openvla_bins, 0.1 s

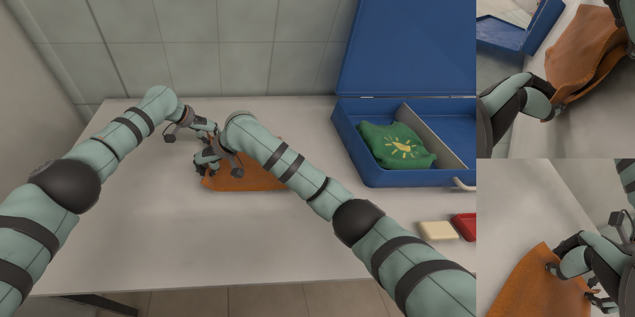R -83 42 596, 2 59 81, -99 -12 11, 3, tips 14 33 103, 18 49 105, 4 47 105. L -93 -55 685, 3 54 84, -97 21 -10, 2, tips 15 -36 102, 18 -51 105, 4 -51 104. Base. Head -3 36. Camera 507, 1 -66 -75

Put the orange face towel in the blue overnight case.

130 124 124 130 126 130 0 128 128 128 128 128 128 128 128 128 129 124 124 130 129 127 0 128 128 128 128 128 128 128 128 128 128 128 128 128 128
